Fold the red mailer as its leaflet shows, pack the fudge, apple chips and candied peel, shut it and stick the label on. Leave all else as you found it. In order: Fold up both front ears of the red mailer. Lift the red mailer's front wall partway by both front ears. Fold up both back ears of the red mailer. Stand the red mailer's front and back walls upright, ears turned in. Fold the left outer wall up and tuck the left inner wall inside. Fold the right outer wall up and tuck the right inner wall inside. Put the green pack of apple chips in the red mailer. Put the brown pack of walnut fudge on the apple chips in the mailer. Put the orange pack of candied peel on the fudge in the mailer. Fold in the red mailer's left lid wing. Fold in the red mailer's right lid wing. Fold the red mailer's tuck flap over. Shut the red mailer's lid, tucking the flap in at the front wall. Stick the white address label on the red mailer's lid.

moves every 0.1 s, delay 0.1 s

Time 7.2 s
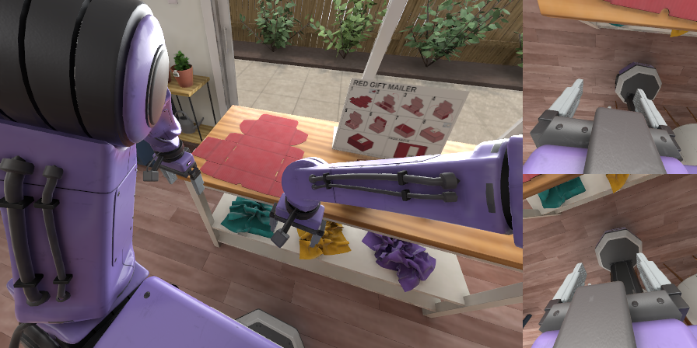C549 R517616302500600500592500460094e555510247 L439614341500600500591500459094e467507282 E524548

hold
R500497500 L500497500
R500490500e500491500 L500490500e500491500
R500481500e500482499 L500480500e500482499
R500472500e501474499 L500472500e500474498
R500468499e501471498 L500468500e500471497
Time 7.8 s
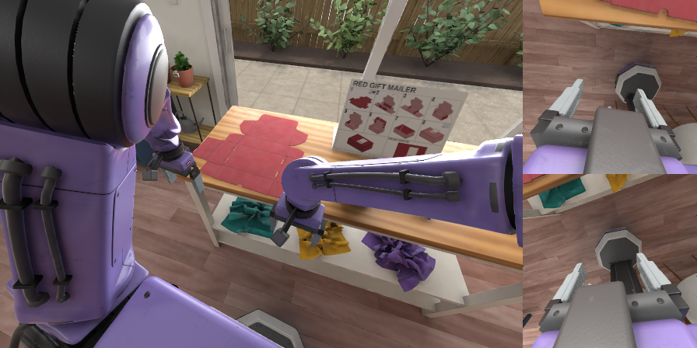C549 R517616302500600500592500460094e555510247 L439614341500600500591500459094e467507281 E524548

R500468500e501471498 L500468500e500471498
R500473500e500472501 L500473500e500472501
R500483500e498478503 L500483500e500478504
hold
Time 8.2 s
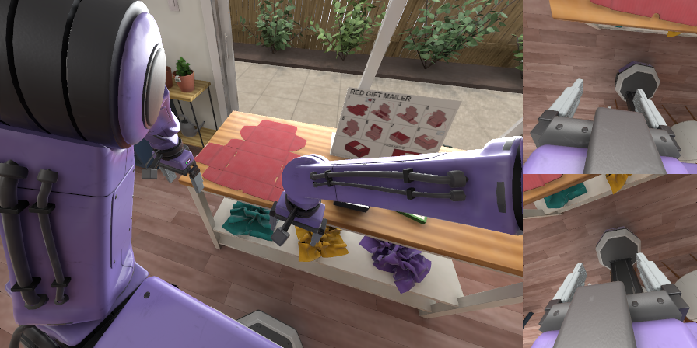C549 R517615302500600500592500460094e555509246 L439612341500600500591500459094e467507281 E524548

hold
hold
hold
E499500
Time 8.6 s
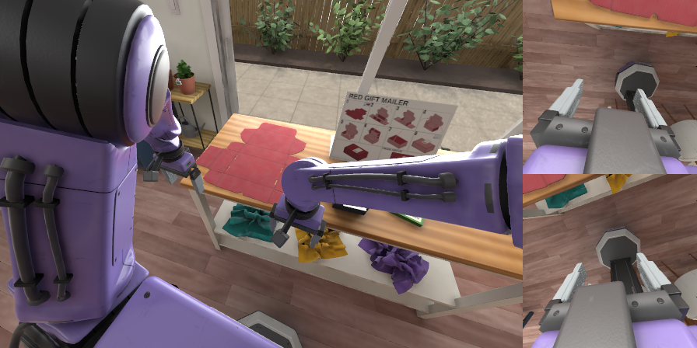C549 R517616302500600500592500460094e554510247 L439614341500600500591500459094e467507282 E524548

E486501
E459503
E429506
E412508
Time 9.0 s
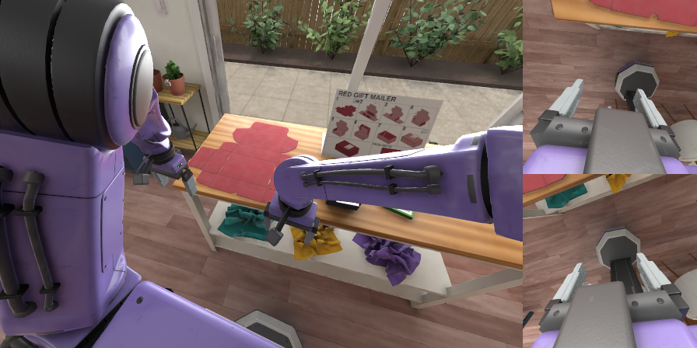C549 R511616303500600500594500467094e553510252 L430614336500600500594500467094e463507279 E519548

E418507
E445505
hold
hold
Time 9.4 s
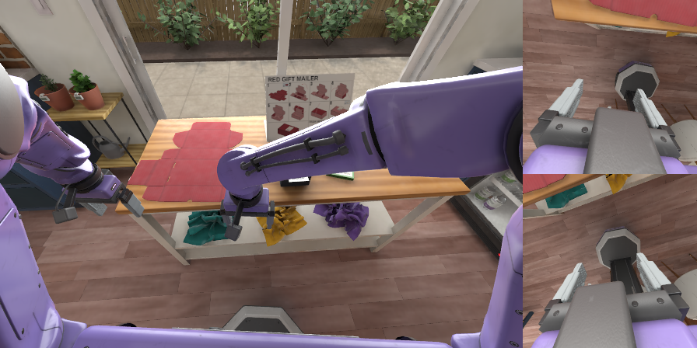C550 R487616305500600500600500497094e543509268 L400613312500600500600500497094e449507267 E501550

hold
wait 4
R502501499499499500500
R506502496497498499500e511504511
R512505493495496499500e523508521
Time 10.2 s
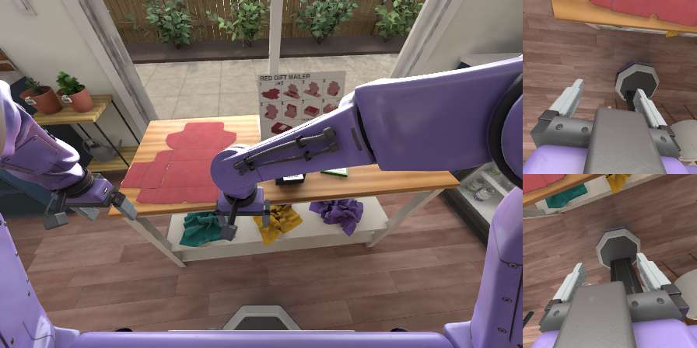C551 R486616305500600500600500500094e542509269 L398613310500600500600500499094e448507266 E500550

R519508491493494499500e537515532
R527512492492493499500e549525540
R533516495492492499500e560536546
R539521500494493500500e569548547
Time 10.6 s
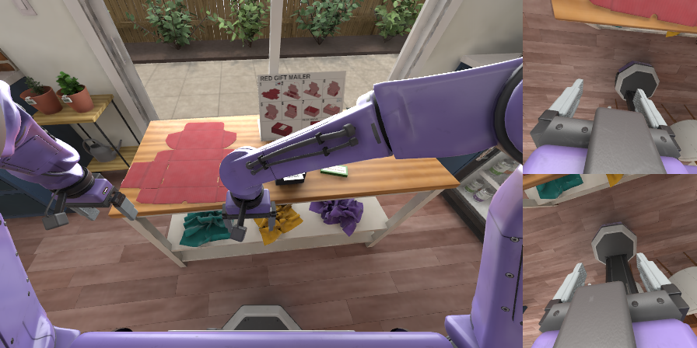C551 R491618302501600494600499505094e551513277 L398614310500600500600500499094e448507266 E500550

R543526506497494500500e574559543
R547531511500497501500e576568534
R550534516503500500500e575572522
R551536518506504500500e570572510
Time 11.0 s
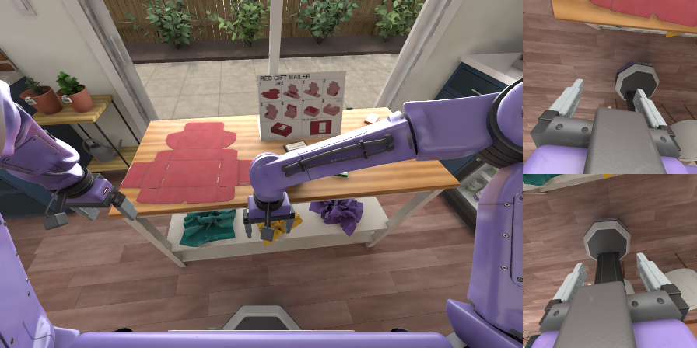C551 R503625303502599488599500512094e574529291 L398614310500600500600500499094e448507266 E500550

R550536519508506499500e563566499
R546533516508508498500e552557492
R539527513507508497500e541546489
R529519509506506497500e528532490
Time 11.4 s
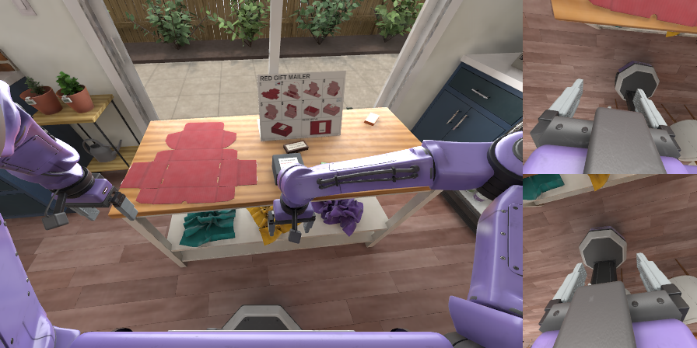C551 R519636308501600495600499507094e594551293 L398613310500600500600500499094e448507266 E500550

R518512505504504498500
R509506502
hold
hold
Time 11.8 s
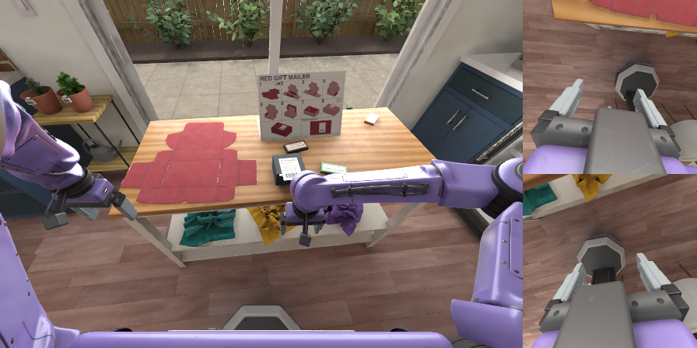C551 R526641311503600500600497502094e601559290 L398614310500600500600500499094e448507266 E500550

hold
R486493497500508500460
R472486493500517500460
R459479490500524500460e464480518
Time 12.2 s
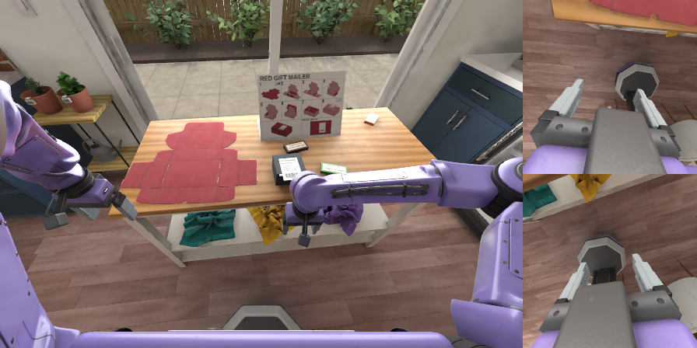C551 R525641310503600500600497498064e601559290 L398614310500600500600500499094e448507266 E500550

R454477489500527500476e461476517
R453476489500528500500e458477515
R456478489500527500500e459477512
R468484491500520500500
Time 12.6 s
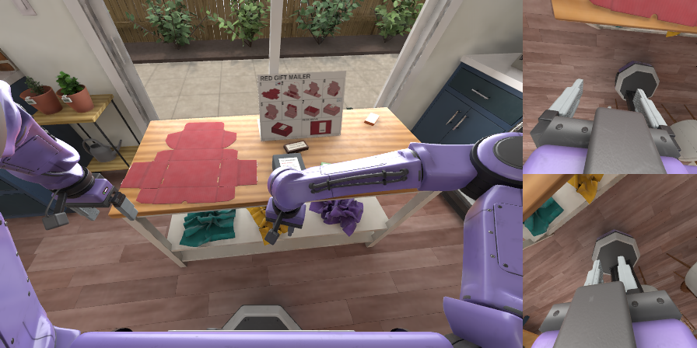C551 R511633307504600499595496470030e590552296 L399614310500600500600500499094e449507266 E500550

hold
hold
R498499500
hold
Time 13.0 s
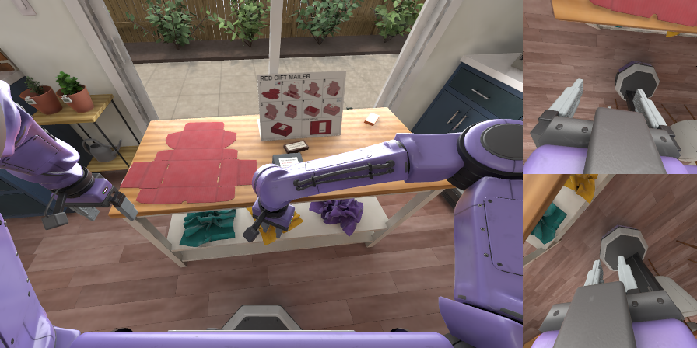C551 R505630306504600499590496457030e582547298 L398613310500600500600500499094e449507266 E500550

R500500500
B503500497
B510500487
B522499472
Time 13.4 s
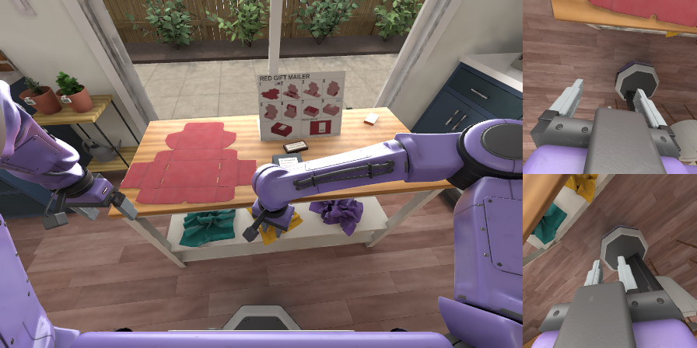C551 R505630306504600499590496457030e582547298 L398613310500600500600500499094e448507266 E500550

L502500503 B533499457
L503501505 B544498445
R502502504 B552497435
B559496426
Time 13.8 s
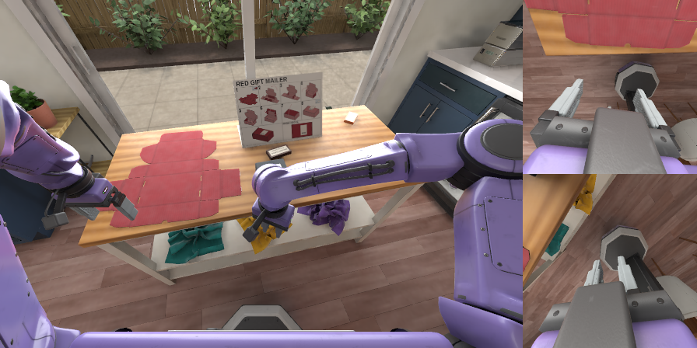C551 R505630306504600499590496457030e580547297 L399613310500600500600500499094e448507263 E500550

R502500500 L502500501 B562496422
L502499501 B563495421
R502500500500501500500 B562495422
B559496427
